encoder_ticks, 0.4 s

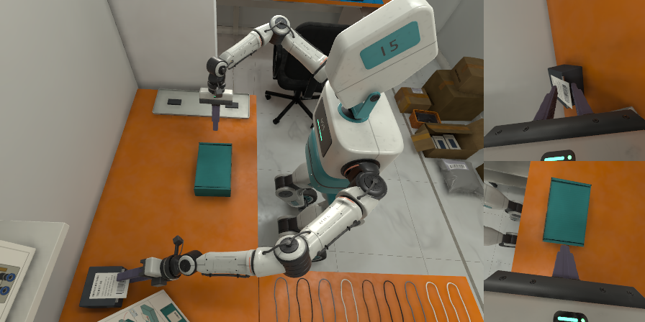R joints 115 34 -117 84 -55 68 -50, 531 -132 911, 3 31 -95, 100 0 3, 0. L joints 91 42 -124 52 -129 11 -25, 789 459 836, 86 10 -50, -50 -2 -87, 36. Torso joints 268. Base. Camera 461 603 1793, -4 -54 -84, -100 -1 5
3360,2440,716,3008,1420,2816,1476,0,3085,2527,634,2640,579,2171,1761,36,268,0,0,2048

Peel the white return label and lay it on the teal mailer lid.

3360,2440,716,3008,1420,2816,1475,0,3084,2528,635,2640,578,2170,1761,0,268,0,0,2048
